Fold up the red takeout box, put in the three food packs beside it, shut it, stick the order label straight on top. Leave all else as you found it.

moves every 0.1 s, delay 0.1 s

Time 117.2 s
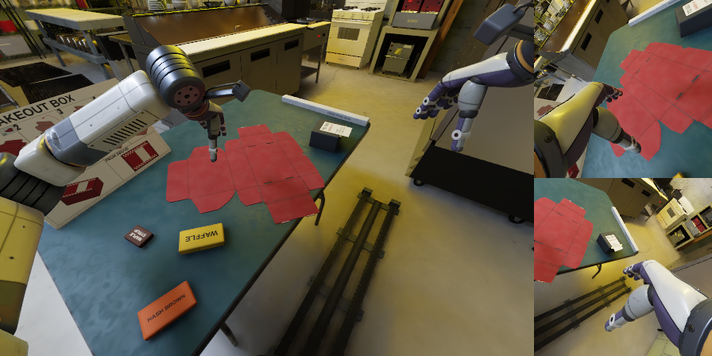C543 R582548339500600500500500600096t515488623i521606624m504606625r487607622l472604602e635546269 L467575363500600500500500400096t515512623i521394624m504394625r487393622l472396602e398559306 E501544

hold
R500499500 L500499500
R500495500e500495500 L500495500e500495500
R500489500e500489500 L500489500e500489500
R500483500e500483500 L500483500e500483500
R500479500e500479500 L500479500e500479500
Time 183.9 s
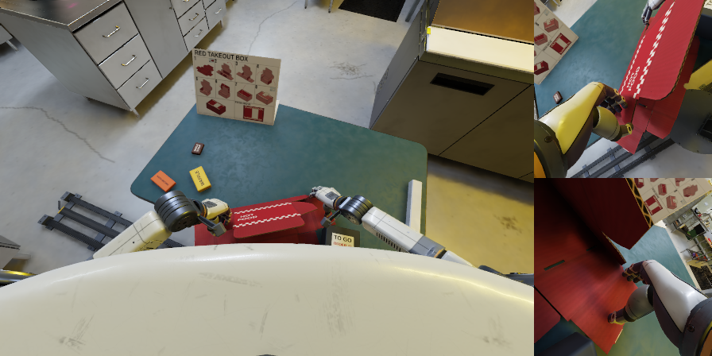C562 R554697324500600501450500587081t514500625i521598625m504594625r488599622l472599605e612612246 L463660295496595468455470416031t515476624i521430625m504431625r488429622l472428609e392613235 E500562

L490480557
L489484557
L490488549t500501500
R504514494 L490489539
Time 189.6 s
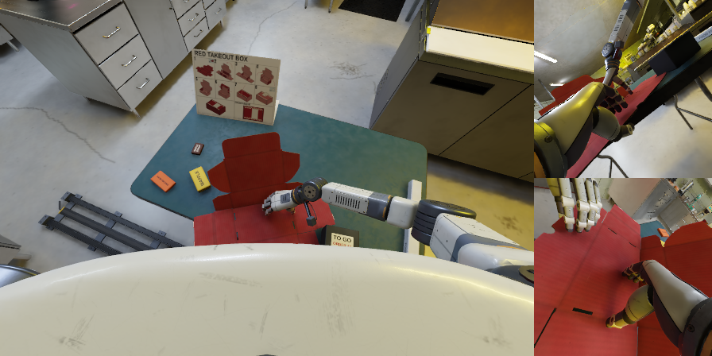C562 R513698318498600501400498498091t515493624i521599626m504600625r488599622l472599605e597610282 L495699276542574552453567442034t517479625i521430625m504431625r488429622l472428609e427618197 E500562

R504513497t500510502m501495503 L501477514484500513500t497496500
Rt500511502 L501478517484500513500t497495499
L500479520483500514500t496493499
Ri499500500 L500481521483499514500t496492499
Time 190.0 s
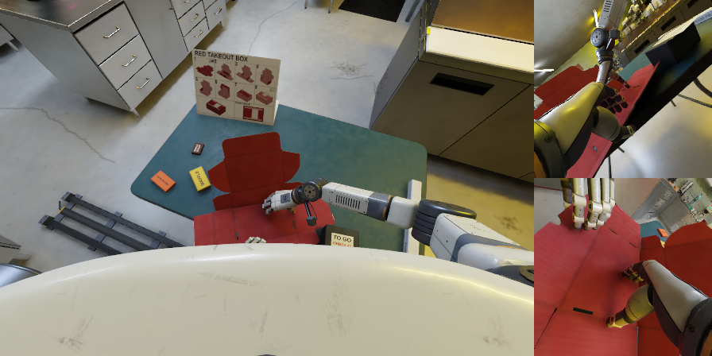C562 R513698318498600501400498498090t515494624i522599626m504599625r488599622l472599605e597610282 L495692279528590535444545430036t516481625i521430625m504431625r488429622l472428609e422616195 E500562

Rt500511501m501495502 L499485523483498513500t497492499
L499489523483496513500t498492499
Rm501495502 L498492523483493512500t499493499
L498494522484491511500t500493499
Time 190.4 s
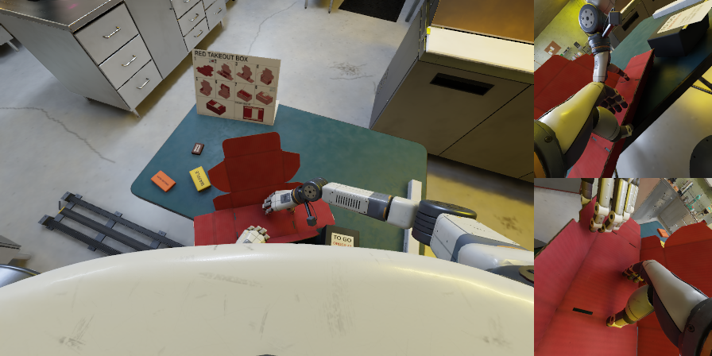C562 R513698318498600501400498498089t515495624i521599626m504599625r488599622l472599605e597610282 L494687286511598515442518421032t513477624i521430625m504431625r488429622l472428609e423620202 E500562

L497497520485488510500e528515516
Rm501494502 L496499518486485509500t500493499e523514520
Rt500510502 L496501515487483507500e515512522
Rt500509502 L495503512489482505500e508510523
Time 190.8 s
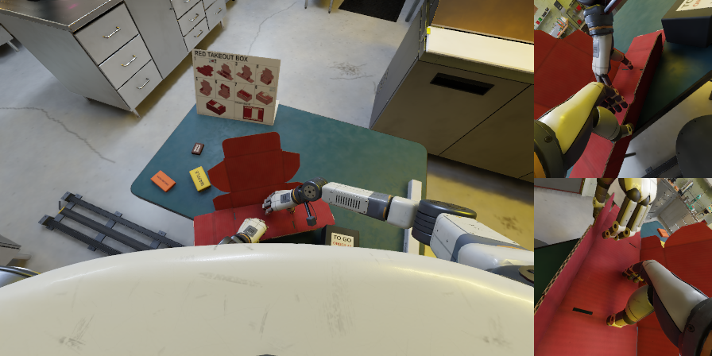C562 R513698318498600501400498498088t515496624i521599626m504599625r488599622l472599605e597610282 L492686290499600498453498412032t515477625i521430625m504431625r488429622l472428609e430624207 E500562

L494510509490481504500e504509523
L494515507491483504500e501507522
L495513505493489503500e501505516
L497508504497495501500e500502508
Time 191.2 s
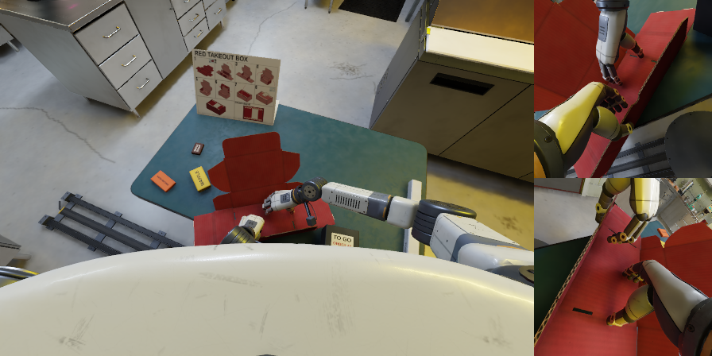C562 R513698318498600501400498498088t515496625i521599626m504599625r488599622l472599605e597610283 L490689292496599484475483405030t516476624i521430625m504431625r488429622l472428609e432627215 E500562

Rt499508501 Lt497495499
hold
Rt500507501m502494501r500501500 Li500501500m500501500r500501500l500501500
L497508503499496501500t499499500i500505500m500505500r500505500l500505500e500501502
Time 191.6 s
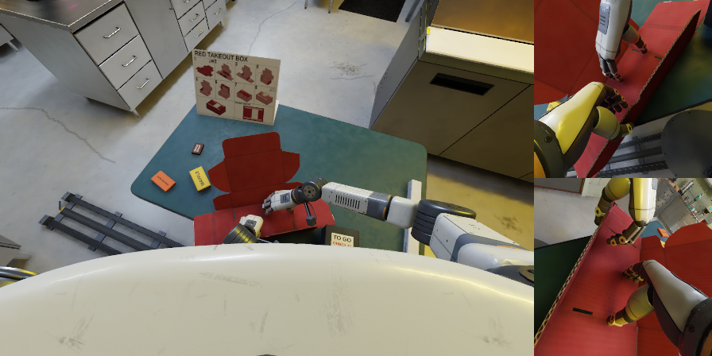C562 R513698318498600501400498498088t515496625i521599626m504599625r488599622l472599605e597610283 L490690292496598481479481404030t516476624i521430625m504431625r488430622l472428609e432628217 E500562

L495516501498489501500t499500500e501501503
Rt499507501 L494520500499483501500i500505500m500505500r500505500l500505500e500501504
L494516499501480500500i500505500m500505500r500505500l500505500e497500504
Rt499506501 L496510499502483500500i500505500m500505500r500505500l500505500e495500503
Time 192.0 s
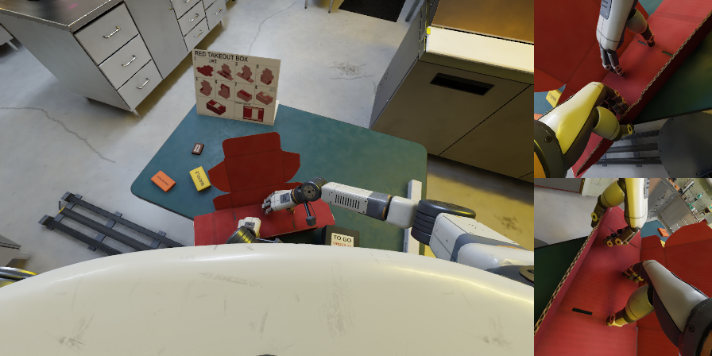C562 R513698318499600501400499498088t515496625i521599626m504599625r488600622l472599605e597610282 L488695292499598480497480402026t515477625i521436625m504437625r488436622l472434609e432628218 E500562

L496507498501488500500t500499500i500505500m500505500r500505500l500505500e495500503
Rm501495502 L498506498500494500500i500505500m500505500r500505500l500505500e497500502
L498504498i500505500m500505500r500505500l500505500e498500500
L499504498t500498500i500505500m500505500r500505500l500505500
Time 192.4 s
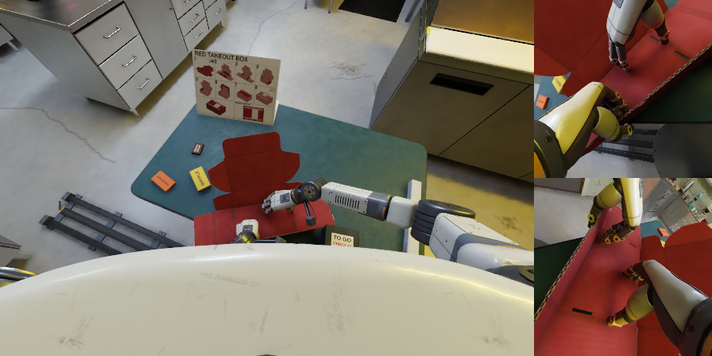C562 R512698318498600501400499498088t515495625i521599626m504599625r488600622l472599605e596610283 L488696291501598482508481402022t515478625i521441626m504442625r488441622l472439609e430628219 E500562

Rt499506501 L499504497499500500500i500506500m500506500r500505500l500505500
L498504498i500506500m500505500r500505500l500505500
Rt499505501 L497504498t500492499i499502499m501501499r500506500l501505500
R506507497m502495503 L497505500t501483496i499505497m501501498
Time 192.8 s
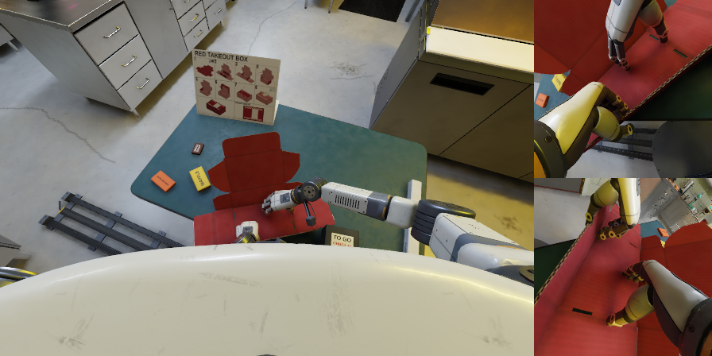C562 R512698318498600501400498498088t515496625i521599626m504599625r488600622l472599605e596610283 L488696289501598481508481402015t515478625i521448626m504449626r488447622l472446609e430628218 E500562

R505498497 Lt502474493i499509495m501503497
R504494497 Lt501474491i499513493m500505497l500501500
Rt501500500m501499500 Lt500483494i499513493
Rt501496499m499503498 Lt500483494i499516493m500506498r500502500l500503500
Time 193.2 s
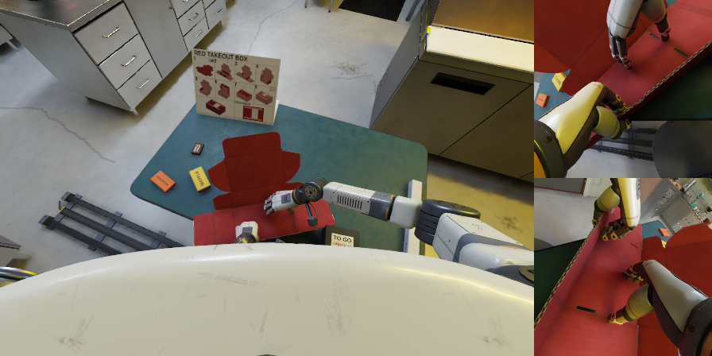C562 R514696316500600500400500498082t514500625i521599626m506595628r488600622l472599605e598609281 L487696289501598481508481402000t516464622i520449624m504450623r488451622l473448609e430627216 E500562

Rt501495499 L498504499
Li500516493m501506498
hold
R502499500500502501500t500506500i500494500m499494500r500493500l500496502 L498504499498500500500
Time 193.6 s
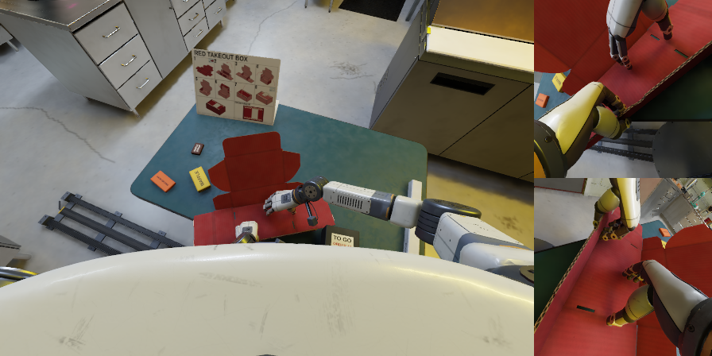C562 R514696316500600500400500497088t515496625i521599626m505598626r488600622l472599605e598609282 L487696289501598482508482402000t516465622i520450624m505451624r488452622l473451609e430628216 E500562

R507496499499508503500t500511500i500489500m499489500r500488500l501492503 L498502499496500500500
R514493498498514505500t500511500i500489500m500489500r500488500l501492503 L499500500494500499500t500482494m500506497
R521492500497519507500t500510500i500490500m500488500r500488500l501491502 L502499504494501499500
R525493504497520508500t500510500i500490500m500489500r500489500l500491501 L506499508
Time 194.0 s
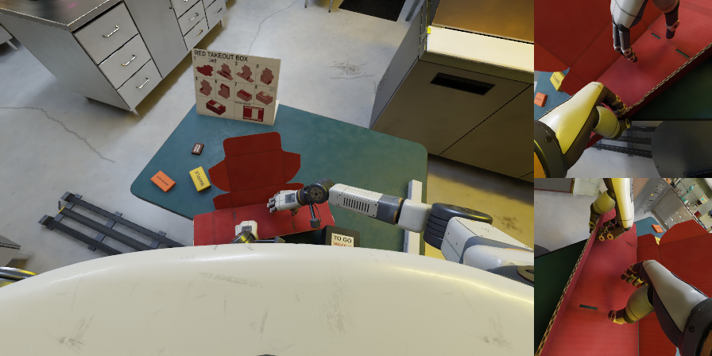C562 R517694316496600498401496509067t515506625i521588626m504588626r488588622l473591608e602608279 L487696289502597477508477403000t516465622i520450624m505451624r488452622l473451609e430628217 E500562

R527495506497521508500t500502500i501500500m500499500r500496500l500494501 L507500511499502500500e503504516
R528497507497520508500t500511499i500495499m500498499r500497500l500494500 L507501512m500507496e499504519
R528499507497520508500t500502500i500496500m500497500r500498500l500496500 L507501512500502500500e497504521
R528500507497520507500t500503500i500495500m500495500 L507501512499502500500e500503520
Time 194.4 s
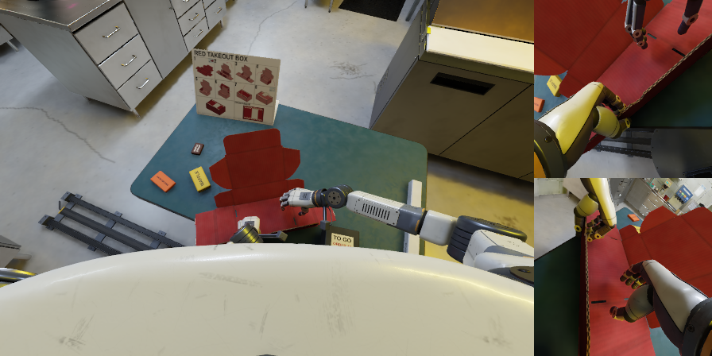C562 R526692318485599497408487536052t515515624i521582625m504582625r488580622l473582609e610606270 L490696293502597476506476403000t516465623i520450624m505452624r488453622l473451609e430629222 E500562

R529501507497521507500t500506499i500496500m500497500 L507501512499502500500e503503517
R529501506497521507500t501517497i500492499m500495499 L507501512
R530502506497521508500t500499500i500499500m500500499 L507501512499502500500
R528501506497520508500i500502500m500501500 L507501512
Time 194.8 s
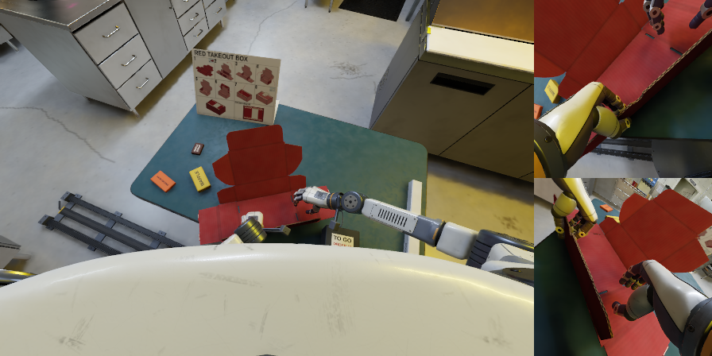C562 R537692321475597498422481560035t516525623i521574625m504576625r488578622l473580609e616604262 L492696297501597476505476403000t516465623i520450624m505452624r488453622l473451609e431630229 E500562

R528501506497520508500t499490501 L508500512500502500500
R528501505498520507500 L507501511
R528502504498520507500t500499500 L507500512500502500500
R528502505498521507500 L507501512
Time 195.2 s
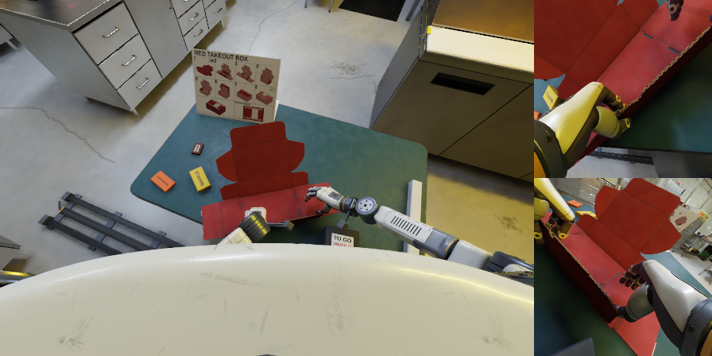C562 R547692323465594503443476579046t515516624i521578625m504578625r488578622l473580609e618605251 L495696302500597476503476403000t516465623i520450624m505452624r488453622l473451609e434631232 E500562

R527501505497521508500 L508501512499502499500t499483494i499514493m500507495
R527501505497520508500 L507501512
R528501504498520508500 L507500512499502500500
R526502503498519506500 L507501511t497481493i494509496m500504498
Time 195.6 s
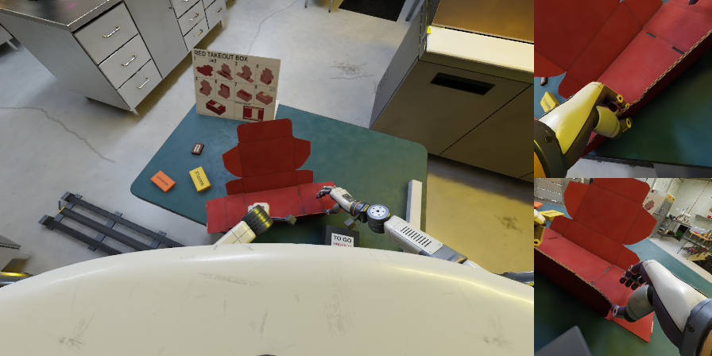C562 R559692325456589511472475593047t515516624i521578625m504578625r488578622l473580609e615609237 L498696307500597476501476403000t518466623i526452624m504454622r488453622l473451609e437632238 E500562

R517501501499513504500 L505506507
L501511503
L499511501i498512494m501505497
Lt503478491i499510495m501502500
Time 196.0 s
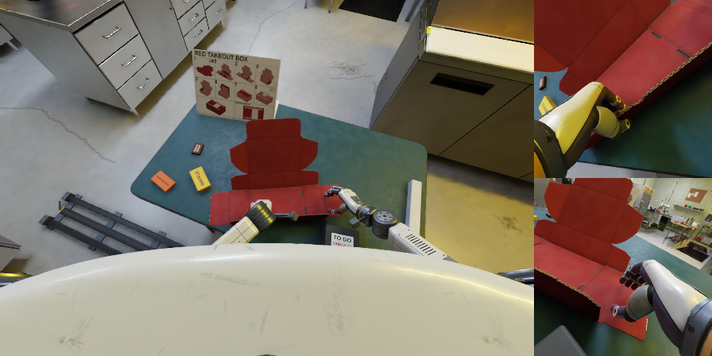C562 R563692326455588516484475595047t515516624i521578625m504578625r488578622l473580609e613610234 L499697309500597476499476403000t515466623i520452624m503454622r488453622l473451609e439632240 E500562

hold
hold
R500501502
hold
hold
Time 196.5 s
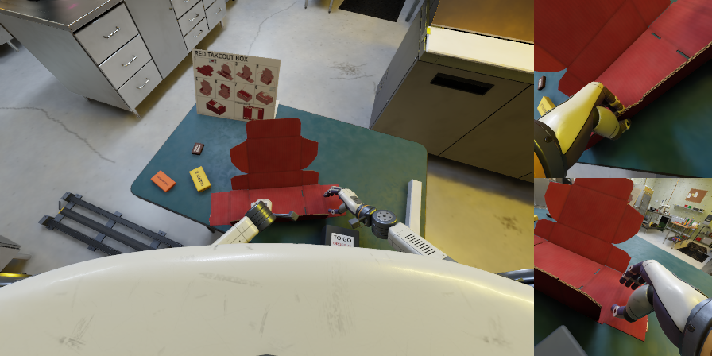C562 R563692326455588516484475595047t515516624i521578625m504578625r488578622l473580609e613610234 L500697310501597476499476403000t515467623i518453623m504454622r488453622l473451609e439632241 E500562

Re498501499
Re493505494
Re487510489
R500501501e482513486
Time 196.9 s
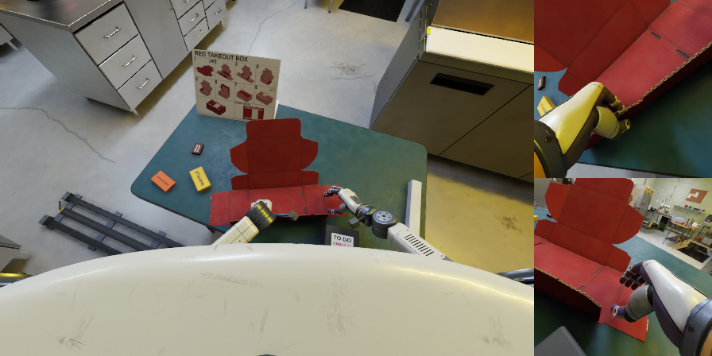C562 R563692326455588515483475595047t515516624i521578625m504578625r488578622l473580609e612611233 L499697309501597476499476403000t515467623i518453623m504454622r488453622l473451609e439632240 E500562

R499500502e478515485
Re473516485
Re468518485
Re464518486
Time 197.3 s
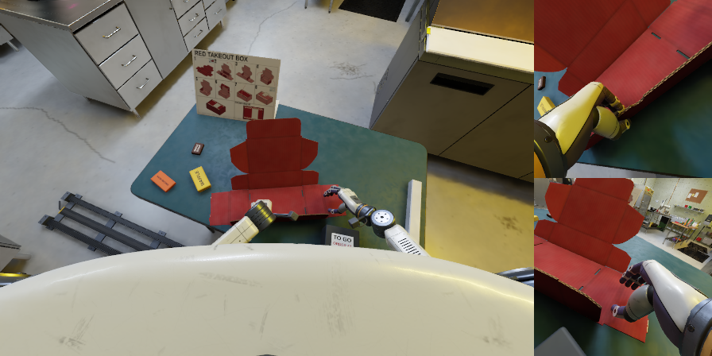C562 R563692326455588515483475595047t515516624i521578625m504578625r488578622l473580609e604616228 L500697309501597476499476403000t515467623i518453623m504454622r488453622l473451609e439632240 E500562

Re465517489
R501501501
Re490505498
hold
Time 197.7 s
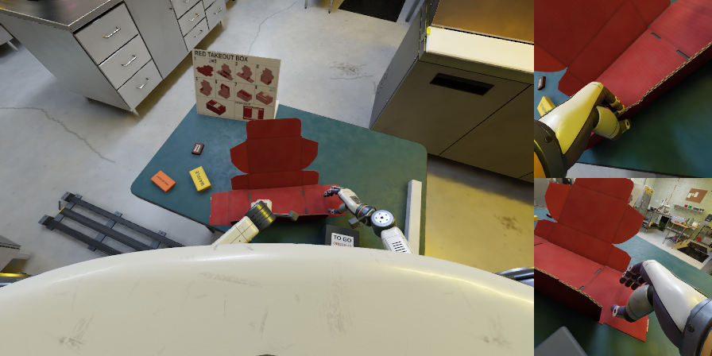C562 R563692326455588515483475595047t515516624i521578625m504578625r488578622l473580609e592622223 L500697309501597476499476403000t515467623i518453623m504454622r488453622l473451609e439632241 E500562

hold
hold
R502499524493500500500
R505497546486500499500
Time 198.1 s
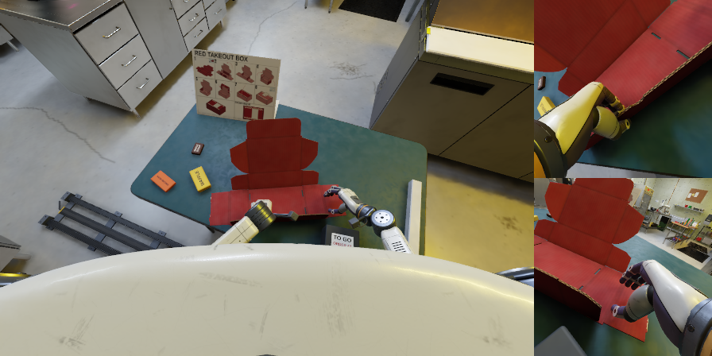C562 R563692328454588513483477596047t515516624i521578625m504578625r488578622l473580609e593623226 L500697310501597476499476403000t515467623i518453623m504454623r488453622l473451609e439632241 E500562

R509495564482501498500
R508499562482501498500
R500509554488501498500
R489518542
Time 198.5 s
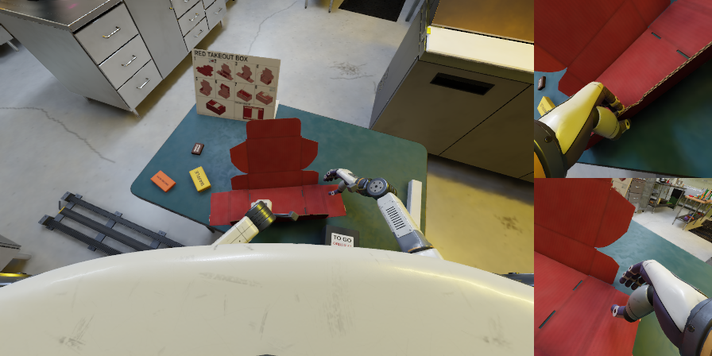C562 R565692349456590495484498599047t515516624i521578625m504578625r488578622l473580609e595622252 L499697309500597476499476403000t515467623i518453623m504454622r488453622l473451609e439632240 E500562

R474516521
R465505504500500500500
R471493486
R484485476
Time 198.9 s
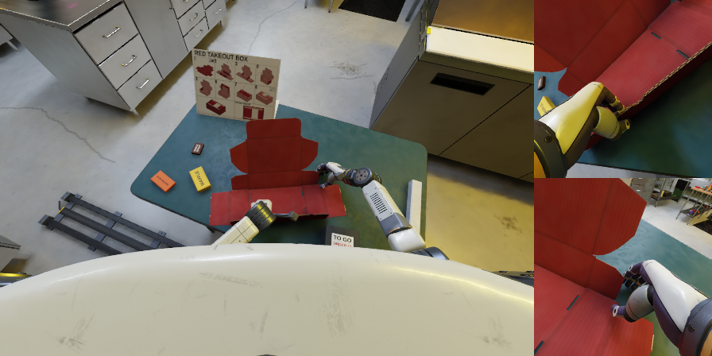C562 R556695354457590494484499599047t515516624i521578625m504578625r488578622l473580609e589624258 L500697309501597476499476403000t515467623i518453623m504454622r488453622l473451609e439632240 E500562

R495482472
R495482471
R484483472e501501467
R471485474
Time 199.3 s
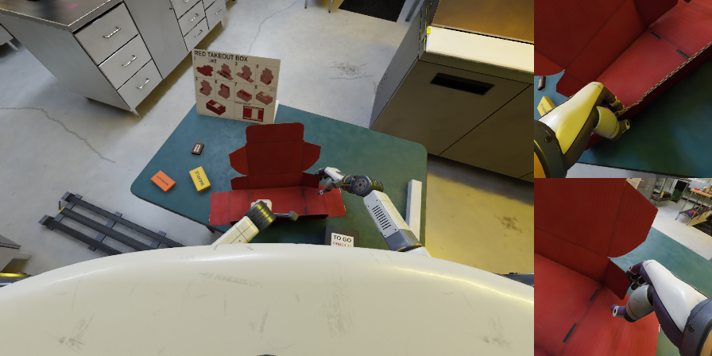C562 R553688343457590494484499599047t515516624i521579625m504578625r488578622l473580609e592624247 L499697309500597476499476403000t515467623i518453623m504454622r488453622l473451609e439632240 E500562

R458490481i501499500
R453497493
R454507508i501498500
R460513519
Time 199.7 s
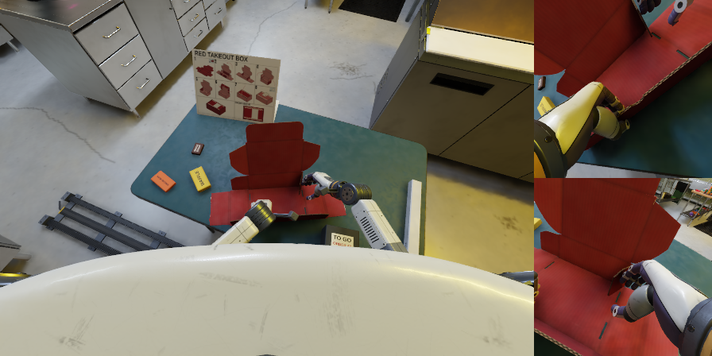C562 R536686338457590494484499599047t515516624i521577625m504578625r488578622l473580609e584628240 L499697310500597476499476403000t515467622i518453623m504454622r488453622l473451609e439632241 E500562

R474512517
hold
Ri500501500
R501501501
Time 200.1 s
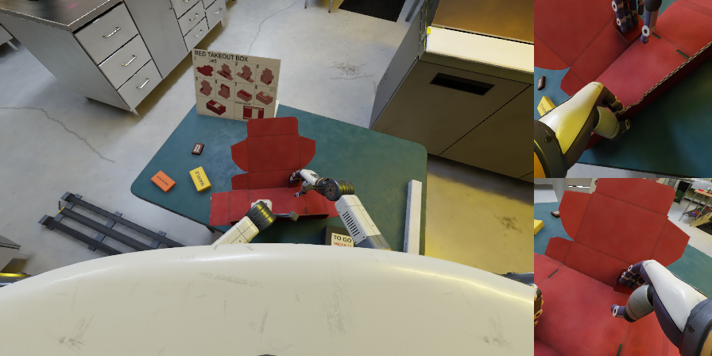C562 R529688341457590494484499599046t515516624i521576625m504578625r488578622l473580609e578629244 L500697309500597476499476403000t515467622i518453623m504454622r488453622l473451609e439632240 E500562

hold
Ri500502500
hold
R501502503
R501503504i499502500
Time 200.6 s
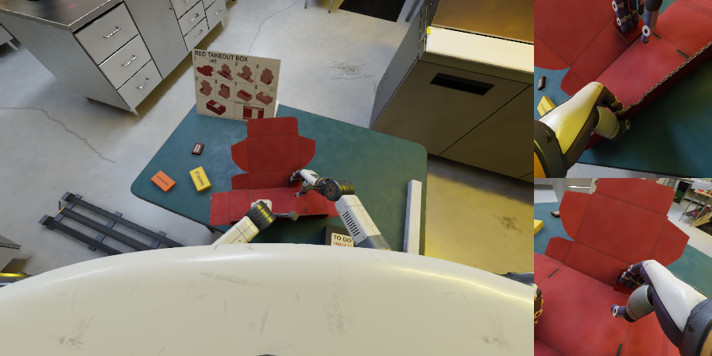C562 R529688341457590494484499599047t515516624i521577625m504578625r488578622l473580609e578629244 L500697309500597476499476403000t515467623i518453623m504454622r488453622l473451609e439632241 E500562

hold
hold
R500501501
hold
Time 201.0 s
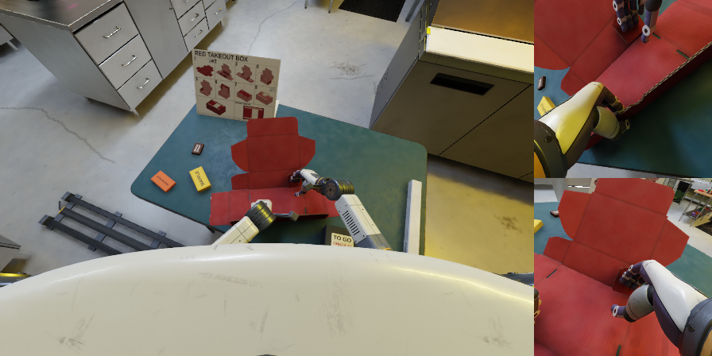C562 R529689342457590494484499599047t515516624i520578625m504578625r488578622l473580609e578629245 L500697309500597476499476403000t515467623i518453623m504454622r488453622l473451609e439632241 E500562

R506502497
R521506488499499499500
R536510479498498499500i501500501
R544511474497498499500
R545509475497498499500
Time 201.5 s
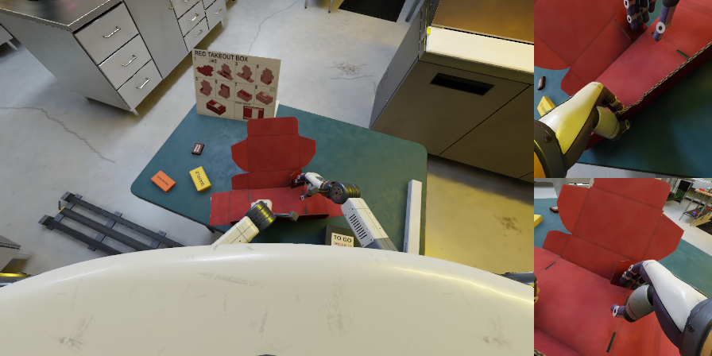C562 R538691336458590492482500598047t515516624i521579626m504578625r488578622l473580609e587627239 L500697309501597476499476403000t515467622i518453623m504454622r488453622l473451609e439632241 E500562

R547507478497498498500i500499499e530486485
R549505481497498498500i500499499e529485488
R550503484496497498500
R542501480
